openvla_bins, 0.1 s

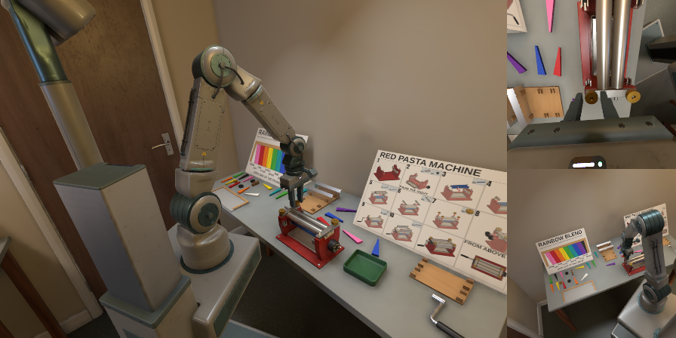R 163 123 875, 13 91 39, -77 34 -55, 33. Base. Camera 1371, -13 -92 -38

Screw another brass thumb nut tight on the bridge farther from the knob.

128 128 128 122 85 111 75 128 128 128
